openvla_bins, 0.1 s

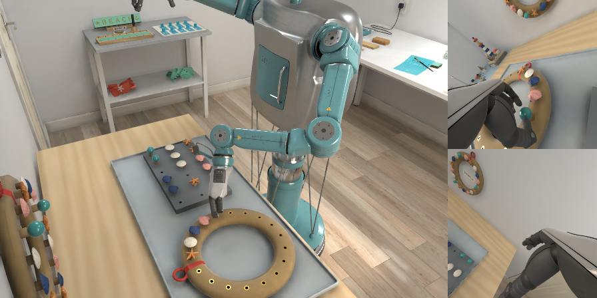R -225 -471 1174, 0 82 58, -89 25 -37, 96, tips 15 -12 123, 21 106 124, 4 106 125. L -22 183 1067, 0 83 56, 6 -56 83, 18, tips 16 -23 106, 17 -70 107, 6 -44 68. Base. Camera 820, 0 -82 -57

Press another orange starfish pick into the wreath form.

128 128 128 128 128 128 255 128 128 128 128 128 128 128 128 128 124 121 132 128 131 130 49 128 128 128 128 128 128 128 128 129 128 128 128
